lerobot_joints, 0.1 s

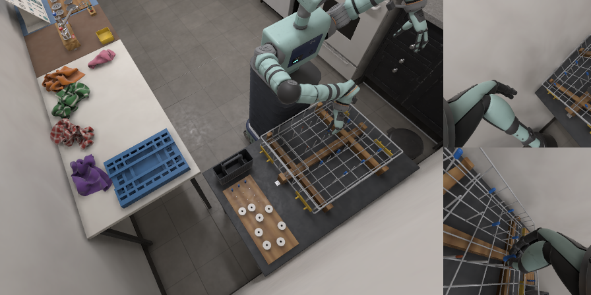R joints 108 45 -96 105 120 -125 148, 482 -152 1049, -18 -30 -94, 85 -52 0, 3, tips 13 32 104, 20 49 105, 5 47 105. L joints 140 69 -84 97 140 -111 94, 438 152 1366, 0 0 -100, -100 0 0, 81, tips 13 10 103, 18 -89 104, 3 -90 105. Torso joints 276. Base. Camera 773 -806 2101, -42 16 -89, 52 85 -10
{"right_j1.pos": 108.4, "right_j2.pos": 45.3, "right_j3.pos": -95.8, "right_j4.pos": 105.3, "right_j5.pos": 119.8, "right_j6.pos": -125.4, "right_j7.pos": 148.4, "right_grip.pos": 4, "right_thumb_x.pos": 13.0, "right_thumb_y.pos": 32.1, "right_thumb_z.pos": 104.4, "right_index_x.pos": 20.1, "right_index_y.pos": 48.7, "right_index_z.pos": 105.1, "right_middle_x.pos": 5.1, "right_middle_y.pos": 47.1, "right_middle_z.pos": 104.7, "left_j1.pos": 139.6, "left_j2.pos": 69.3, "left_j3.pos": -84.0, "left_j4.pos": 97.3, "left_j5.pos": 139.7, "left_j6.pos": -110.9, "left_j7.pos": 94.5, "left_grip.pos": 100, "left_thumb_x.pos": 12.7, "left_thumb_y.pos": 10.3, "left_thumb_z.pos": 103.3, "left_index_x.pos": 17.8, "left_index_y.pos": -89.0, "left_index_z.pos": 104.3, "left_middle_x.pos": 3.4, "left_middle_y.pos": -89.5, "left_middle_z.pos": 105.2, "t1.pos": 275.5, "forward.pos": 0.0, "left.pos": 0.0, "turn_left.pos": 0.0}

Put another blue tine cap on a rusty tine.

{"right_j1.pos": 109.3, "right_j2.pos": 37.3, "right_j3.pos": -95.9, "right_j4.pos": 101.1, "right_j5.pos": 121.9, "right_j6.pos": -125.5, "right_j7.pos": 150.9, "right_grip.pos": 0, "right_thumb_x.pos": 13.1, "right_thumb_y.pos": 34.9, "right_thumb_z.pos": 103.6, "right_index_x.pos": 19.6, "right_index_y.pos": 46.8, "right_index_z.pos": 104.5, "right_middle_x.pos": 4.7, "right_middle_y.pos": 46.1, "right_middle_z.pos": 104.4, "left_j1.pos": 139.2, "left_j2.pos": 69.3, "left_j3.pos": -84.0, "left_j4.pos": 97.6, "left_j5.pos": 139.3, "left_j6.pos": -110.6, "left_j7.pos": 94.5, "left_grip.pos": 100, "left_thumb_x.pos": 12.7, "left_thumb_y.pos": 10.3, "left_thumb_z.pos": 103.3, "left_index_x.pos": 17.8, "left_index_y.pos": -89.0, "left_index_z.pos": 104.3, "left_middle_x.pos": 3.4, "left_middle_y.pos": -89.5, "left_middle_z.pos": 105.2, "t1.pos": 277.7, "forward.pos": 0.1, "left.pos": 0.0, "turn_left.pos": 0.0}
